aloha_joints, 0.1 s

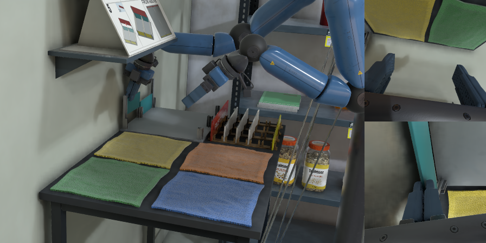R joints -15 40 51 -6 -72 -74, 716 -65 941, 34 0 -94, -94 0 -34, 7. L joints 12 -27 144 9 -72 -11, 403 249 1048, 71 0 -70, 0 100 1, 94. Torso joints 772. Base. Camera 83 1574 1395, 24 -92 -30, -96 -27 6
[0.203, -0.473, 2.508, 0.150, -1.261, -0.198, 1.00, -0.265, 0.700, 0.887, -0.100, -1.252, -1.289, 0.07, 0.772, 0.000, 0.000, 0.000]

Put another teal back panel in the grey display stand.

[0.205, -0.470, 2.506, 0.152, -1.263, -0.199, 1.00, -0.268, 0.708, 0.846, -0.102, -1.219, -1.282, 0.07, 0.771, 0.000, 0.000, 0.000]
